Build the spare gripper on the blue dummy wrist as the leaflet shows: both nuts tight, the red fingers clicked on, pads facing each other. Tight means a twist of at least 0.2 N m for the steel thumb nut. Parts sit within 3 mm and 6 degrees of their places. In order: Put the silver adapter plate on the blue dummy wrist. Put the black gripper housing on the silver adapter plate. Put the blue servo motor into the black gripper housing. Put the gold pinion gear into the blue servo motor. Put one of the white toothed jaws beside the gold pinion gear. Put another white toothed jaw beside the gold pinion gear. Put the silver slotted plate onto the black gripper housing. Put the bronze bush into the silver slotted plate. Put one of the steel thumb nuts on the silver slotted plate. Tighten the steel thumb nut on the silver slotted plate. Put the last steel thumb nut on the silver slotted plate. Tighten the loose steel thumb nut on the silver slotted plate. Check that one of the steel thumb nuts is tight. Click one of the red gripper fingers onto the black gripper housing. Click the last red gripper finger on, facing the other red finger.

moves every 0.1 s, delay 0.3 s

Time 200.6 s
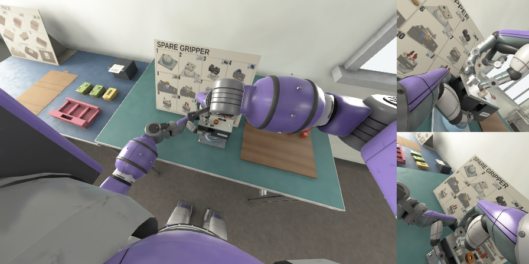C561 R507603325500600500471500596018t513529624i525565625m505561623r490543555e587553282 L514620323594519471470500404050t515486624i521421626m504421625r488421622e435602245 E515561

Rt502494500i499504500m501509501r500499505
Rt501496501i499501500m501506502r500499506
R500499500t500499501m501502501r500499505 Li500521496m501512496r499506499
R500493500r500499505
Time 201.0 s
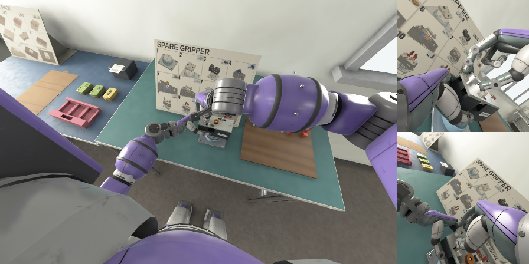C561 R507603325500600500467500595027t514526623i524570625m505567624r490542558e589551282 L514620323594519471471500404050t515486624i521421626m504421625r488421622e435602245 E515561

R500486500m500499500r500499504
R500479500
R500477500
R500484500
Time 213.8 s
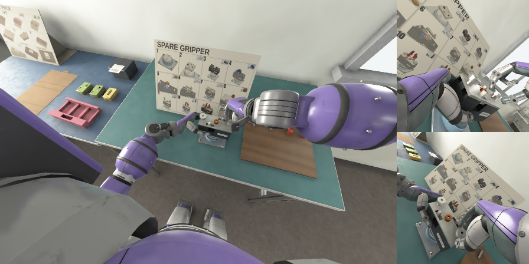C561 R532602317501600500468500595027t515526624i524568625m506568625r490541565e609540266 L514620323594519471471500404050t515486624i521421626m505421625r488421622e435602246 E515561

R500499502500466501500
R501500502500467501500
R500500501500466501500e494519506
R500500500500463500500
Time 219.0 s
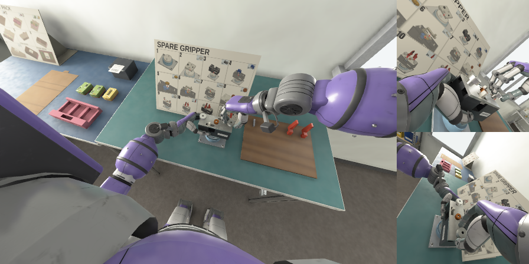C561 R532603316501600500421501561026t515526624i524567625m506568625r490540565e612531265 L514621323594519471471500404050t516486624i522421626m504421625r488421621e435602245 E515561

R500500500500460500500
R500500500500453500500
R499501500500448500500
R499500500500447500500i500499500m500498500e464504532
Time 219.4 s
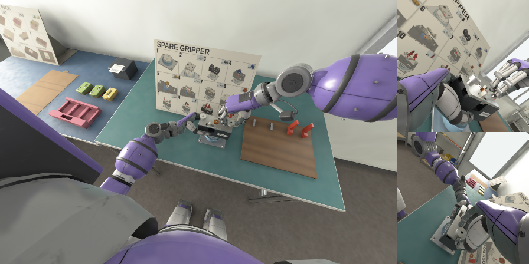C561 R533602317500600500401500517027t515526624i524568625m506568625r490540566e609533268 L514620322594519471471500404050t516486624i522421626m505421625r488421621e435602245 E515561

R500500500500448499500t500504500i500496500m500495500
R500500501500448499500
R500501501500462499500t500501500i500499500m500499500
R500501500500480498500t501509498i499498499m500497498r500500498
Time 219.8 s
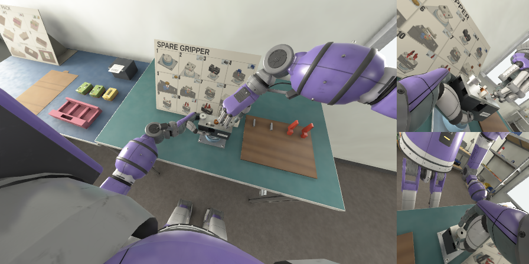C561 R532602316499600500414499449026t515526624i524568625m506568625r490540566e598539278 L514620322594519471471500404050t516486624i522422626m505421625r488421621e435602245 E515561

R501501500500494498500t502517495i499494498m500494497r500500497e495495504
R501501500500504499500t502521493i499492497m499492496r500500497
R500500500500523500500t502521493i499490498m499490497r500500497
R500500500500543500500r500500497
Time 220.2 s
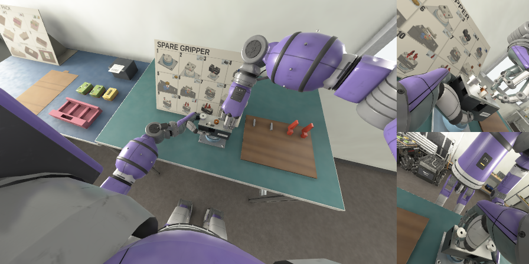C561 R532602317499600500453499412021t515529624i523565625m506564625r490540566e587539287 L514621323594519471471500404050t516486624i522422626m505421625r488421621e435602245 E515561

R501500500500555500500t502519494m500491497r500500497e541499470
R501501500500558500500t501517495i499493498m500493497r500500497
R500501500500557500500t501513496i499495498m500495498r500501497e536491467
R500501500501555500500t501509498i499497499m500497499r500501497e529483471
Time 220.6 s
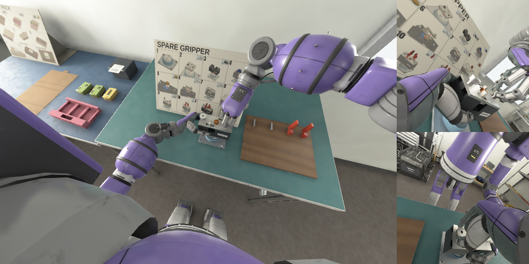C561 R532602317500600500429500430017t515531624i524563625m505562624r490540562e593539283 L514620322594519471470500404050t516486624i522422626m505421625r488421621e435602245 E515561

R500500500501549501500t501507498i499498499m500498499e521478479
R500500500500542501500t501506498r500501499
R500501500500537501500r500501499e509493490
R499500500500536501500t501509498i500496499m500496499r500501499e508514487
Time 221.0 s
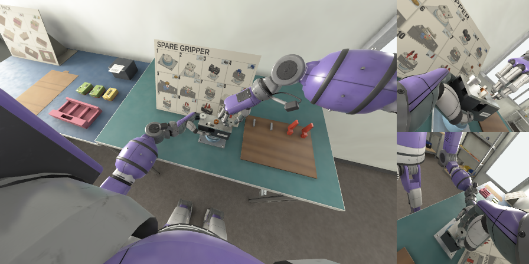C561 R533603317502600500400502505017t515531624i524564625m506563625r490541558e608535270 L514621323594519471470500404050t516486624i522422626m505421625r488421621e435602246 E515561

R499500500500539501500t502513496i499494498m500494498r500501499e505536485
R500500500500542500500t503516496m500493498e500544487
R500501501500548500500i499494499
R500500502500554500500t503514496
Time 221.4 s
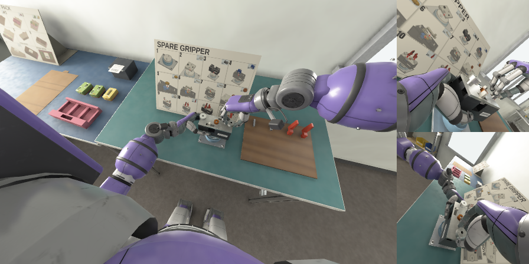C561 R532602316500600500418501557018t514530624i523563625m506563625r490542556e612532264 L514620322594519471470500404050t516486624i522422626m505421625r488421621e435602245 E515561

R500500502501557500500t503512497
R500500501500559499500t502510497i499495498m500495498e462525532
R500500501500559499500t501505499i500498499m500498499e455521535
R500501501500558499500t500501500i500501500m500501500e452518533
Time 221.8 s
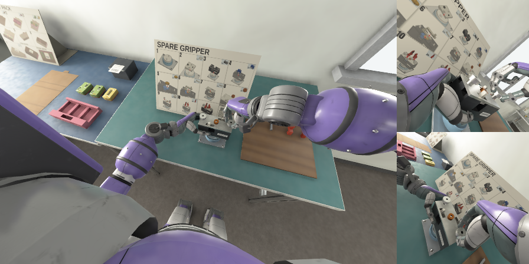C561 R532603317500600499471501596017t514531624i524563625m506563625r490543556e609548263 L514621323594519471470500404050t516486624i522421626m505421625r488421621e435602246 E515561

R500500500500544499500t500500499i500502500e463509525
R500500500499524498500t501499499i500503500m500502500e479497517
R500500501499495498500t501499500i500503500m500502500
R500500500499468499500t501499500m500502500e526478491
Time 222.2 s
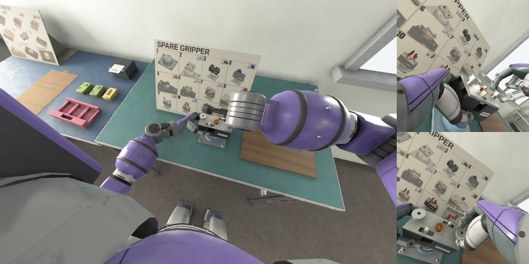C561 R532603317498600501551500586019t514529624i524563625m506563625r490543556e593558275 L514621323594519471471500404050t516486624i522421626m505421625r488421621e435602245 E515561

R501501499499453500500i500501500
R501500499500448500500
R501500500500447500500e539475471 Lt501463490i498521495m500511497
R501500500500447500500
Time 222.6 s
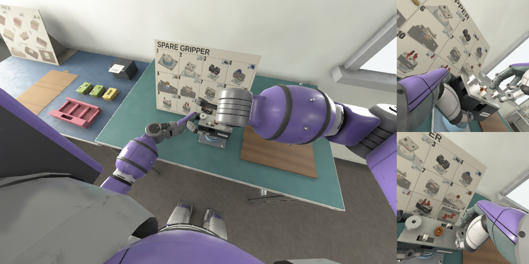C561 R532603317500600500551500586024t515527624i524567625m506566625r490543556e593554278 L514621323594519471471500404050t516486624i522422626m505421625r488421621e435602245 E515561

R501500500500448500500t500499500m500501500r500499504
R501500500499449501500r500498506e517472486
R501499500499453501500i500501500r500497507
R501499502500459501500r500499505
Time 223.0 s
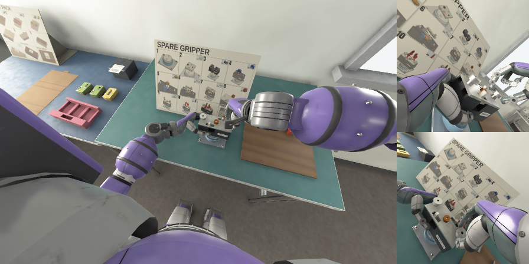C561 R532603317501600500479500598024t515527624i524567625m506566625r490543556e608544267 L514621323594519471471500404050t516486624i521422625m504421625r488421621e435602245 E515561

R500499502500463501500r500500504
R500499502500464501500
R500500502500464501500r500500502e493509508
R500500501500463500500e491524508
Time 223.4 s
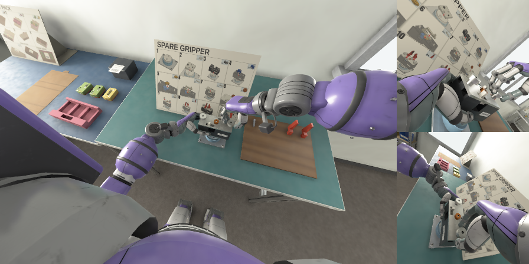C561 R533603316501600500423501564026t515526624i524568625m506567625r490540563e612533264 L514621323594519471470500404050t516486624i521422625m504421625r488421621e435602245 E515561

R500500500500458500500
R500500500500452500500
R499500500500448500500
R499500501500448500500m501499500e465503532
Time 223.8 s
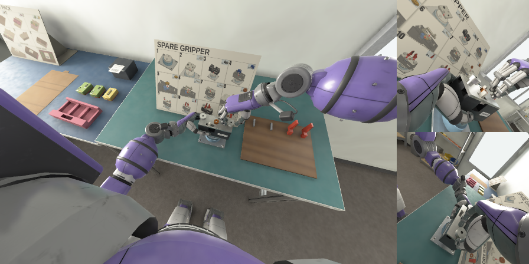C561 R533603317500600500401500517026t515526624i524568625m506567625r490540566e609535268 L514621323594519471470500404050t516486624i521422625m504421625r488422621e435602246 E515561

R500501500500448499500t500503500i500497500m501496500
R500500501500449499500m500496500
R500500500500462499500
R500500501500479499500i500501500e483496511
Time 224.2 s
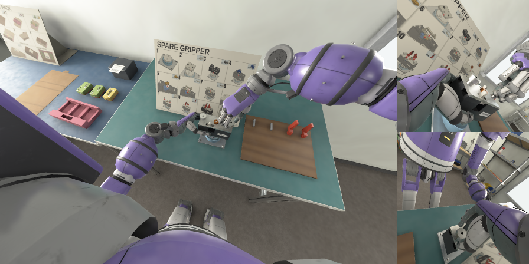C561 R532602317499600500414499449026t515526624i524568625m506567625r490540566e598540278 L514621323594519471470500404050t516486624i521422625m504421625r488422621e435602245 E515561

Rt501513497i499496499m500495498r500500498
Rt503523492i498490497m500490495r500500497
R500501500500499499500t502521493i499491498
Ri499492498m499489496r500500497
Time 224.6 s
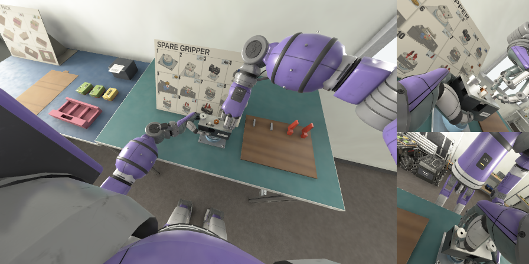C561 R532602317499600500453499412022t515528624i524565625m506564625r490540566e587540286 L514621322594519471470500404050t516486624i521422625m504421625r488422621e435602245 E515561

Rt501515495i499494498m499491497r500500497
Rt501516495
R500500500500503500500t500510497i500497499m500495498r500500497
R500500500500507500500t500509498
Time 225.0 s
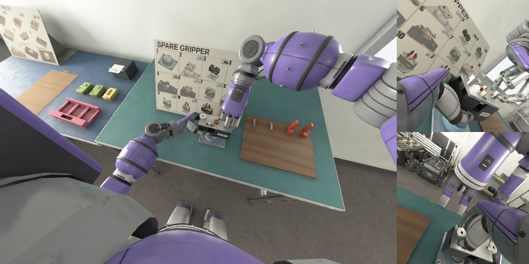C561 R532602317500600500455500411017t516531624i523563625m506562624r490540563e586539287 L514621322594519471470500405050t516486624i521422625m504421625r488421621e435602245 E515561

R500501500500524500500m501496499r500501497
R500501500500543500500t501508498i499498500e533501478
R501501500500554500500t501509498r500501498
R501501500500557500500m499495498r500501499
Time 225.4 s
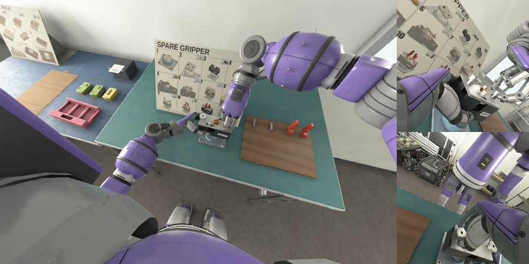C561 R532602317500600500451500413018t515530624i524563624m506562625r490540559e587539287 L514621323594519471470500404050t516486624i521422625m504421625r488422621e435602245 E515561

R500501500500557501500e537493466
R501501500501556501500i500496499r500501499
R501500500501549501500
R500500500500543501500
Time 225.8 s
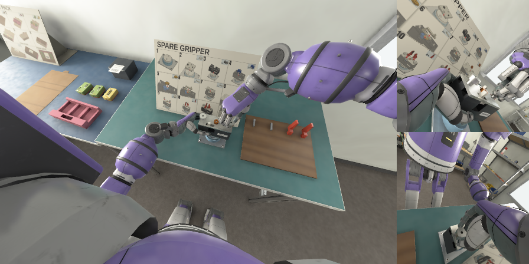C561 R532603317501600500407501464018t515530624i523564625m506563625r490542557e601540276 L514620323594519471470500404050t516486624i521422625m504421625r488422621e435602245 E515561

R499501499500539501500e510497487
R499501499500539500500t501507498i499497499e507515487
R499501499500542500500i499498499m500496499
R500501500500544500500
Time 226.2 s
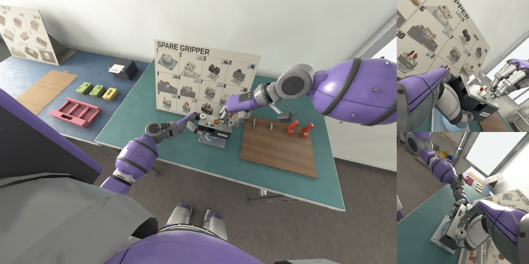C561 R533603317501600500406501535018t515530624i524564625m506563625r490543556e611534266 L514620323594519471470500404050t516486624i521422625m504421625r488422621e435602245 E515561

R500500500500549500500t502509498
R500500501500554500500t502510497i499496499m500494498
R499501501501559500500
R499500501501559500500t502508498m500495498e461528530
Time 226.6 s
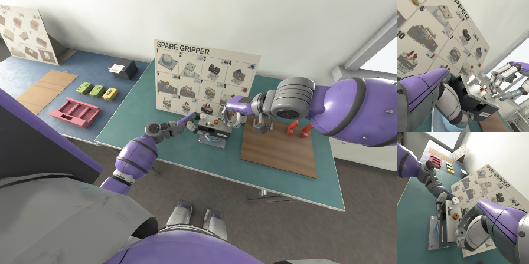C561 R532603316501600499442501581018t514530624i523564625m506563625r490543556e612541262 L514620322594519471470500404050t516486624i521422625m504421625r488421621e435602245 E515561

R500500501500558499500t501503500i500499500m500498500
R500501501499556499500t500500501i500501500m500501500e453519530
R499501499499540499500t500500499i500502500m500502500e466507523 Lt500463490i499521496r500505499
R500500500500519498500t500499499i500503500m500503500e483495515
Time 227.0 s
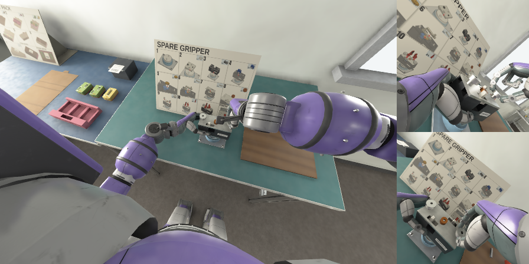C561 R532602317499600500517500598018t514530624i523564625m506563625r490543556e602554270 L514620323594519471470500404050t516486624i521422625m504421625r488422621e435602245 E515561

R501500500500489498500
R500500500499464499500e529478489
R501500500499450500500t501500500i500499500
R501500499500447500500
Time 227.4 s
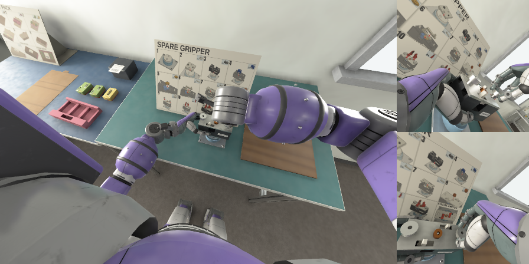C561 R532603317499600501567500574022t514528624i523565625m506565625r490543556e589557279 L514621322594519471470500404050t516486624i521422625m504421625r488422621e435602245 E515561

R501500499500447500500e538475471
R500500500500447500500m500501500r500500501
R500500500500447500500t500499501i500501501m500502500r500498504
R501500500499449501500i500502501r500497506
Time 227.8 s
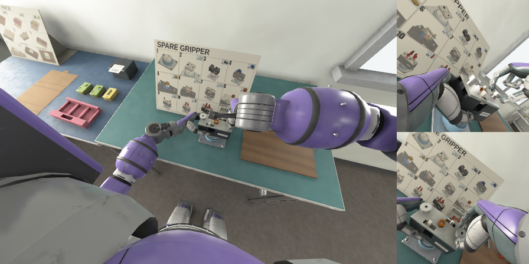C561 R532603317500600500513500599024t515527624i523566625m506566625r490543556e602549272 L514621323594519471471500404050t516486624i521421625m504421625r488421621e435602245 E515561

R501499500499454501500r500498506e507470498
R501499502500460501500m501501500r500500506
R500499502500463501500
R500499502500464501500
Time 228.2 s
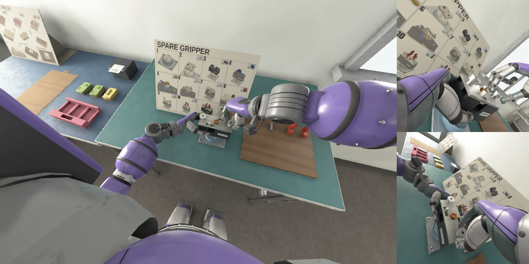C561 R532603316501600499442501582026t514526624i523567625m506567625r490541559e612538264 L514620323594519471471500404050t516486624i521421625m504421625r488421621e435602245 E515561

R500499502500464501500r500500501e493514507
R500500501500463501500e490525508
R500501500500457500500
R499500500500452500500
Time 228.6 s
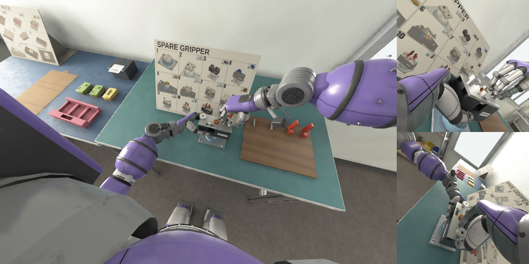C561 R533603316501600500408501539027t514526625i523567626m507568625r490541565e611530267 L514620322594519471471500404050t516486624i521421625m504421625r488421621e435602245 E515561

R499500500500448500500
R499500501500447500500t501504500i501497500m500497500e464504532
R500501501500448499500t501505499i500498499m500498499
R500500501500450499500t501514496i499493498m499494498r500500498
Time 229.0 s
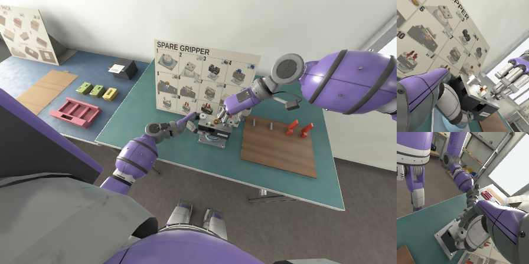C561 R533603317500600500402500480027t514526625i523567626m507568625r490540566e604539273 L514621323594519471471500404050t516486624i521421625m504421625r488421621e435602246 E515561

R500500500500465499500t502522493i499490497m499490496r500500497
R499500500500483499500t502525491i499489497m499489496e486495509
R500501500501496498500r500500497
R500500500501507498500t500522492m500492497r500500497
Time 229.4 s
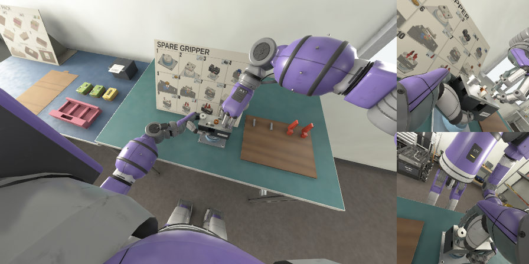C561 R533603317499600500441499419020t516529624i523564625m506565624r490540565e590540285 L514621323594519471471500404050t516486624i521422625m504421625r488421621e435602245 E515561

R500500500500527499500t499519493i498491497m500494497
R500501500500546500500t499517494i499492498m500495498r500500497e535502476
R501501500500556500500t498509497i499496499m500498499
R500500500500558500500t498508498m501498500r500501497e540496466
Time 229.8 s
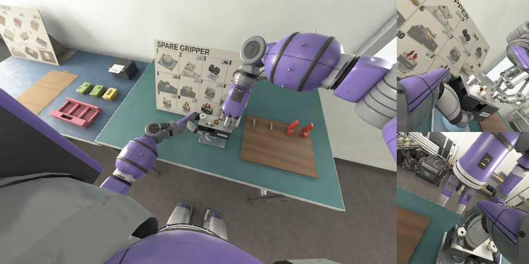C561 R532603317500600500450500413016t517531624i524563625m506563624r490540561e587539286 L514621323594519471470500405050t515486624i521421625m504421625r488421621e435602246 E515561

R499500501501556500500t499509497
R500500501501554500500t500512497m500495499
R500500501501549501500t501513497r500501499e521485478
R500500501500543502500t501512497
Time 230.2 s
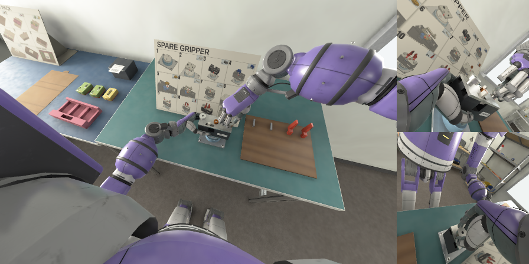C561 R532603317501600500405501468018t515530624i524563625m506565624r490541558e602539275 L514621323594519471470500404050t516486624i521421625m504421625r488421621e435602246 E515561

R499500500500539501500r500501499e510501487
R499500500500539501500t501510497m500495498e506519487
R500501501500541500500t502509497
R500501502500544500500i499497499m500496498r500501500 Lt499463490
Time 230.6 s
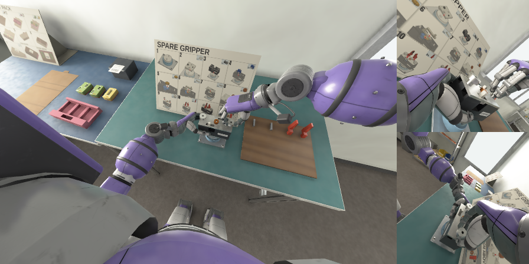C561 R533603317501600500407501538018t515531624i524563625m506565625r490542556e611534266 L514621323594519471471500404050t516486624i521421625m504421625r488421621e435602246 E515561

R500500502500551500500t502508498
R501500502500557500500t501511497i499496499m500495498
R501500502501558500500t501513496i499494498m500494498e469528525
R501500501501558499500t501510498i499495499m500495499
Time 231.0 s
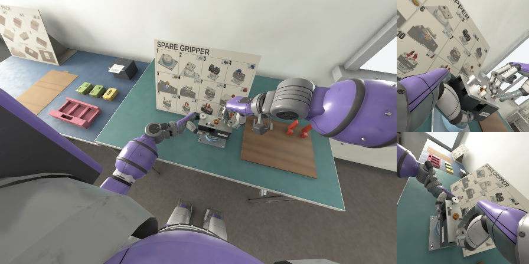C561 R532603316500600499443501582018t515531624i523563625m506565625r490543556e612542262 L514620323594519471471500404050t516486624i521421625m504421625r488421621e435602245 E515561

R501500501500558499500t500503500i500499500m500499500e453525531
R501500501499554499500t500499500i500501500m500501500e455517529
R500500500499537499500t500499500i500502500m500502500e469504522
R500500500500518499500t500499500i500502500m500503500e485495513
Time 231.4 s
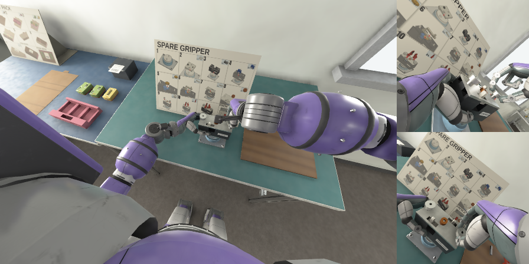C561 R532603317499600500521500598018t516531624i523563625m507565625r490543556e601554271 L514620323594519471471500404050t515486624i521421625m504421625r488421621e435602245 E515561

Rm500502500
Rm500500499
Rt500500499m500499500
hold
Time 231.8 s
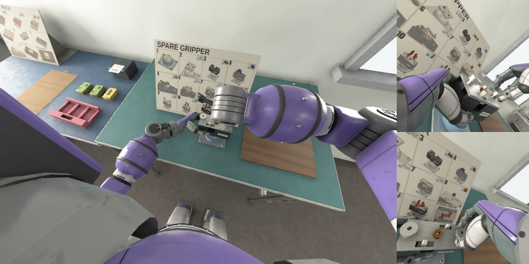C561 R532603317499600500569500572023t515528624i524565625m507567625r490543556e588557279 L514620323594519471471500404050t515486624i521421625m504421625r488421621e435602245 E515561

R500500500500495500500e504493501
R500500500500477500500e520477498
R501500500500459500500t500499500i500501500r500499503
R501500500500450500500m500501500r500498505
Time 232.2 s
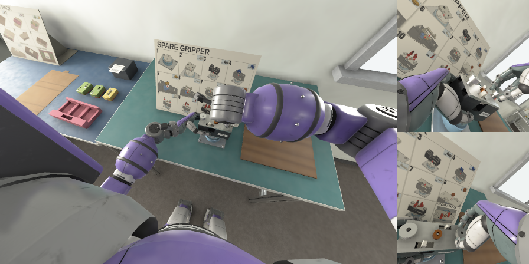C561 R532603317500600500569500572023t516528624i524566625m507567625r490543556e588557280 L514621323594519471471500404050t515486624i521421625m504421625r488421621e435602245 E515561

R500500500500448500500t500499500
R500500500500446500500i500501500r500499505
R500499500500447501500r500499504
R500499500500449501500t500499500r500499504e521473480
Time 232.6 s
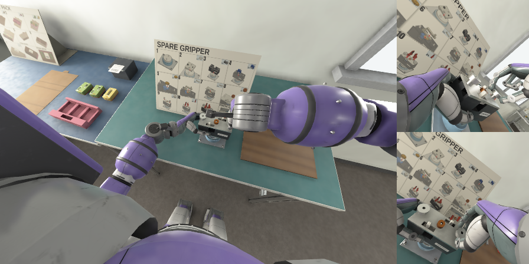C561 R532603317500600500519500598025t516527624i524567625m507567625r490542560e599548275 L514620322594519471471500404050t515486624i521421625m504421625r488421621e435602245 E515561

R501500500500450501500
R501499501500457501500r500500502
R501499501500462501500r500500501
R500499501500465501500
